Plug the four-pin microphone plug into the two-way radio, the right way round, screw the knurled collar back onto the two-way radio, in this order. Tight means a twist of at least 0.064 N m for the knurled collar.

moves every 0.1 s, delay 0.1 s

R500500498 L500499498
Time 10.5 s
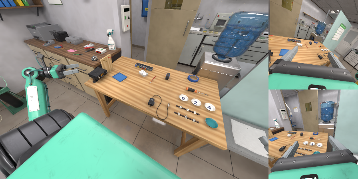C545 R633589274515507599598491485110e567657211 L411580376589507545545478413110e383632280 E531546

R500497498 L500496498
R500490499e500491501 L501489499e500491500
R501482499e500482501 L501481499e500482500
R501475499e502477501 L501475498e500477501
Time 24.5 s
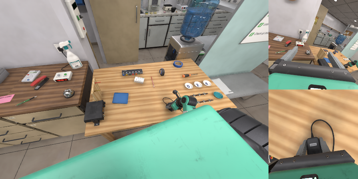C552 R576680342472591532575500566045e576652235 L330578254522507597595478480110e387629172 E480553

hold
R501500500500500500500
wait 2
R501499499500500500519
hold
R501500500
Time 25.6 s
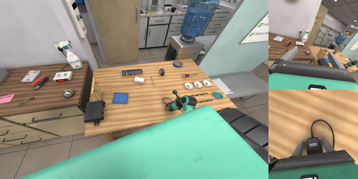C552 R575680342472591532575500566064e576652235 L330578254522507597595478480110e387629172 E480553

R502484499
R506480501500501500500
R511480502500503500497
R518481504500505500500
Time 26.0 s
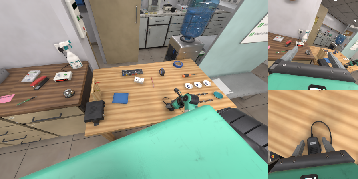C552 R577674342473591532576500565064e577652236 L330578254522507597595478480110e387629172 E480553

R525483505500507500497e511500509
R534488506500510501497e512499509
R541495507500512500497
R546499509500514500497
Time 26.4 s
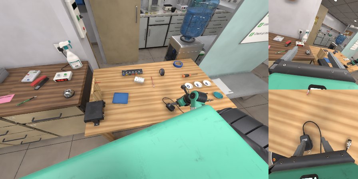C552 R588668345476591535583500556056e581652240 L330578254522507597595478480110e387629172 E480553

R548502509500515500497
R548503509500515500497
R547503509500514499497e511498511
R542502508500512499497
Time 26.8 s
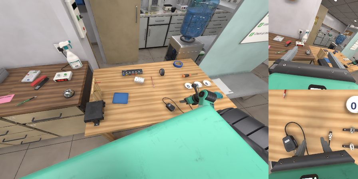C552 R608669349484591539593501537050e584652245 L330578254522507597595478480110e387629172 E480553

R535502506500511500497
R528502504500509500497
R521501503500506499497
R511500502500503499497 L501499499
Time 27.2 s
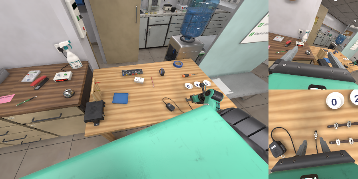C552 R622670351490591541597501523044e588651250 L330578254522507597595478480110e387629172 E480553

R504500500501501500497
R501500499501500500497
R501500499500500500497
R501499500500500500497
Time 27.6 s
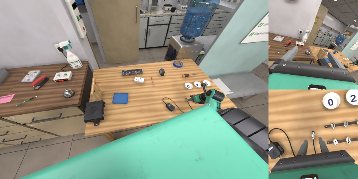C552 R623670352491590542598500521038e588651250 L330578254522507597595478480110e387629172 E480553

R501500500500500500497
R500500499500500500497
R500501499500501500497
R500504499500503500496
